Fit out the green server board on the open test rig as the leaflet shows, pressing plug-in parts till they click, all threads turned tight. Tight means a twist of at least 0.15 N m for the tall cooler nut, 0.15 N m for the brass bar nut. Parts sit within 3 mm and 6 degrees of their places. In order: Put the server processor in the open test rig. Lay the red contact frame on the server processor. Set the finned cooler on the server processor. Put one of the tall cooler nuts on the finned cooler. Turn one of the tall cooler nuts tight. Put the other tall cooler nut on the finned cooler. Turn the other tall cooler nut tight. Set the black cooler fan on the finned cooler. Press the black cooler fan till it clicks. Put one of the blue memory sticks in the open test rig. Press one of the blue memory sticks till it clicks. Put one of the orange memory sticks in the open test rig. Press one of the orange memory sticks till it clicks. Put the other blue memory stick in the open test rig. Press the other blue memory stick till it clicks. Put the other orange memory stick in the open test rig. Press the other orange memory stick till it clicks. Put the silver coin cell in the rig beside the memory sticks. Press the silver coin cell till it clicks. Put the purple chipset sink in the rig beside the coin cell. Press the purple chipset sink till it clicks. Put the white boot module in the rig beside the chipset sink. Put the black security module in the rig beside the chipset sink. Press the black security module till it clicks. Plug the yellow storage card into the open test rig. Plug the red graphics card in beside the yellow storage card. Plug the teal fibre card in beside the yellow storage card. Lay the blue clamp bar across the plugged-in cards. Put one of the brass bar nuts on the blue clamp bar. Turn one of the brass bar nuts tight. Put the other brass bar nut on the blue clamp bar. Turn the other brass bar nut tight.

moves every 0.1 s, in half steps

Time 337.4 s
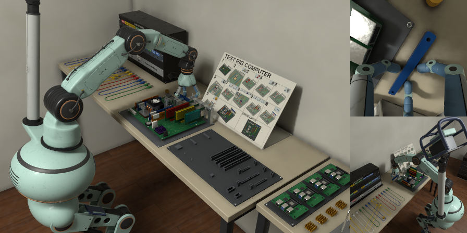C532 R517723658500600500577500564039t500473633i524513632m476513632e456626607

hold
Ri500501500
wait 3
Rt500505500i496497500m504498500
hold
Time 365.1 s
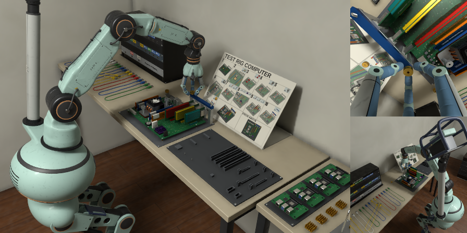C532 R522695625499600501412499547026t500479647i518510646m482510647e450605587

R500500500500394500500
R500500500501396498500
R500500500501404498500
R500500500500440500500
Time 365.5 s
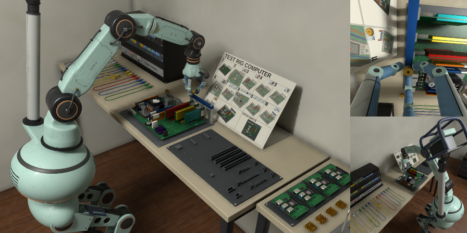C532 R522695625500600501403500478026t500479647i518510646m482510647e449605587

R500500500500478500500
hold
hold
Rt500505500i496498500m504498500
hold
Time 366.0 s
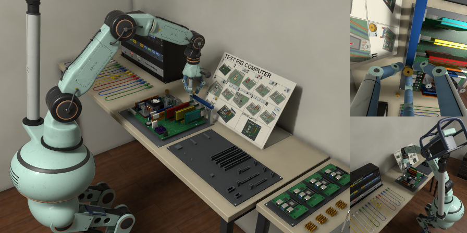C532 R522695625500600501404500473024t500480647i517510646m483510647e449605587

Rt500505500i496498500m504498500
Rt500500499i496498500m505497500
R499500502t500503498i497498498m503498498
Rt500506497i493496496m507496496
Rt500510496i489494494m510494494
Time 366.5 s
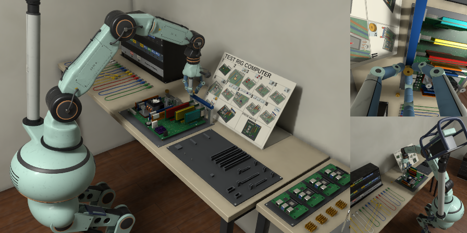C532 R522695625500600501404500473018t500482646i515508647m486508647e449605587

Ri489494494
R500498500
hold
R500498500500508500500
R500498500500544500500
R500498500500582500500
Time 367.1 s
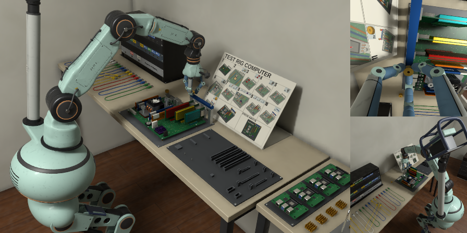C532 R522695625500600501402500480017t500483646i514508646m486508646e449605587

R500498500500600500500
R500498500499604502500
R500498500499606502500
R500498500500606500500
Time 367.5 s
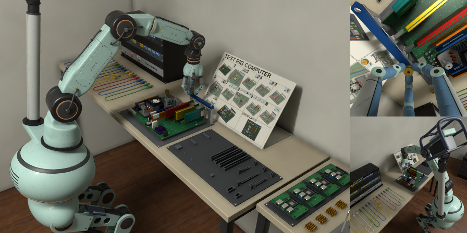C532 R523695625500600501419499559017t500483646i514508646m486509646e450605587

R500498500500606500500
R500498500500604500500
R500498500500604500500
R500498500500606500500
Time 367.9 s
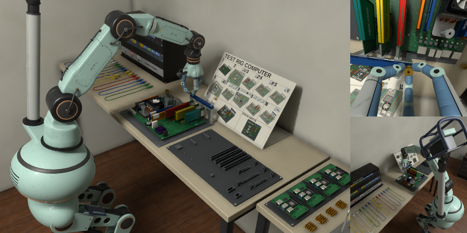C532 R523695625500600501485499599017t500483646i514508646m486509646e449605587

R500498500499604502500m509493495
R500498500499606502500
R498498499500604500500
R498498499500606500500
